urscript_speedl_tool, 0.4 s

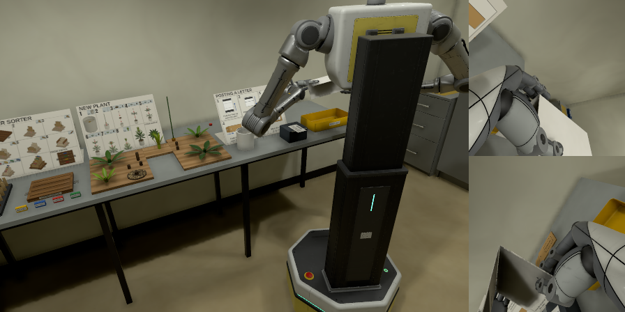R 578 491 1689, -100 -2 -6, -7 39 92, 0, tips 16 33 132, 24 47 133, 6 46 131, -11 52 131. L 405 447 1661, 97 -13 23, 18 -32 -93, 72, tips 12 -7 134, 25 -96 136, 7 -94 135, -11 -97 132. Base. Camera 1530, -2 47 88, 100 5 0

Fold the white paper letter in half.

speedl(in_tool([0.000, 0.001, 0.000, 0.00, 0.00, 0.00]), a=5) # right
rq_move(254) # right
set_thumb([0.000, 0.000, 0.000]) # right
set_index([0.002, 0.008, 0.003]) # right
set_middle([0.000, 0.000, 0.000]) # right
set_ring([0.000, 0.000, 0.000]) # right
speedl(in_tool([0.003, -0.004, 0.000, 0.00, 0.00, 0.00]), a=5) # left
rq_move(112) # left
set_thumb([0.002, -0.015, 0.000]) # left
set_index([0.000, 0.012, 0.000]) # left
set_middle([0.000, 0.015, 0.000]) # left
set_ring([0.000, 0.015, 0.000]) # left
set_base([0.000, 0.000, 0.000])
